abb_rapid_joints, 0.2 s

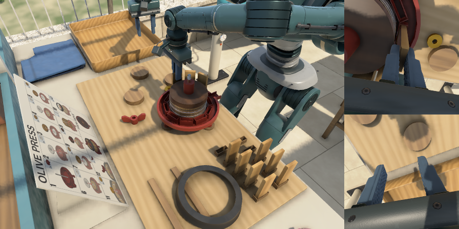R joints 112 73 -109 116 -83 89 -37, 390 -331 221, 0 0 -100, 98 -18 0, 47. L joints 104 -3 -110 87 -74 70 85, 394 -89 161, 0 0 -100, -1 -100 0, 9. Torso joints 422. Base. Camera 768 524 694, -35 -61 -71, -86 51 -1
T_ROB_R: MoveAbsJ [112.3,72.6,-109.4,116.2,-83.2,88.7,-37.5], vmax, fine, tool0;
T_ROB_R: g_MoveTo 47.1;
T_ROB_L: MoveAbsJ [103.9,-3.3,-110.2,87.1,-74.1,70.5,84.5], vmax, fine, tool0;
T_ROB_L: g_MoveTo 8.7;
Set_torso [422.1];
Set_base [0.0,0.0,0.0];

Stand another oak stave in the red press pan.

T_ROB_L: g_MoveTo 25.7;
Set_base [-0.2,-0.1,0.0];
